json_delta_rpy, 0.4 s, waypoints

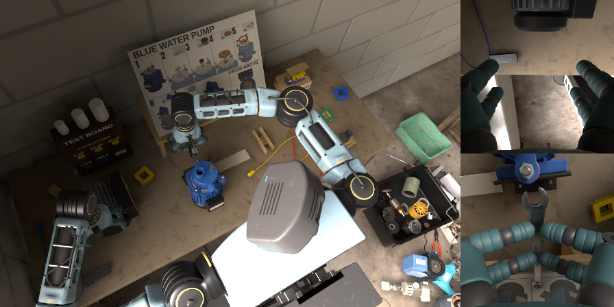R 495 38 970, 0 0 -100, 11 99 0, 4, tips 19 -10 109, 19 10 108, -19 9 108, -19 -9 109. L 342 369 1023, 0 0 -100, -1 -100 0, 86, tips 19 51 131, 19 -51 131, -19 -51 131, -19 51 132. Base. Camera -33 219 2009, 38 -25 -89, -48 -87 4

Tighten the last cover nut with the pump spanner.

{"right": {"position": {"x": -9.5, "y": -46.8, "z": 1.7}, "rotation": {"roll": -0.1, "pitch": 0.0, "yaw": -24.7}, "grip": 0.00, "thumb": {"thumb_x": 0.0, "thumb_y": 5.2, "thumb_z": -3.5}, "index": {"index_x": 0.0, "index_y": -6.8, "index_z": -4.6}, "middle": {"middle_x": 0.0, "middle_y": -6.8, "middle_z": -5.7}, "ring": {"ring_x": 0.0, "ring_y": 5.3, "ring_z": -3.5}}, "left": {"grip": 0.78, "thumb": {"thumb_x": 0.6, "thumb_y": -0.6, "thumb_z": -0.2}, "index": {"index_x": 0.0, "index_y": -0.2, "index_z": 0.0}, "middle": {"middle_x": 0.0, "middle_y": -1.0, "middle_z": -0.2}, "ring": {"ring_x": 0.0, "ring_y": 1.1, "ring_z": -0.2}}}
